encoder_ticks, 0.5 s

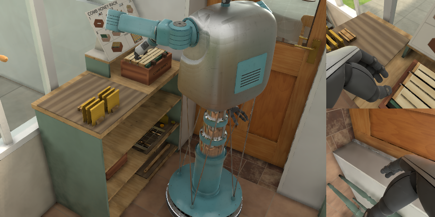R joints 31 13 -122 46 -110 76 -68, 60 -292 611, -85 -6 -52, 23 -93 -27, 96, tips 15 -12 123, 21 106 124, 4 106 125. L joints 96 32 -115 121 -130 89 20, 469 155 1000, 55 -33 -76, -8 -93 35, 16, tips 15 -31 124, 24 -62 125, 6 -63 125. Torso joints 388. Base. Camera -937 1025 1822, 66 -48 -58, -57 -82 3
2402,2198,657,2567,802,2911,1277,96,15,-12,123,21,106,124,4,106,125,3142,2407,735,3420,565,3060,2272,16,15,-31,124,24,-62,125,6,-63,125,388,0,0,2048

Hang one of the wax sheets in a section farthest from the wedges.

2402,2198,657,2567,802,2911,1277,96,15,-12,123,21,106,124,4,106,125,3216,2494,655,3465,537,2997,2005,16,15,-31,124,24,-62,125,6,-63,125,388,0,0,2048
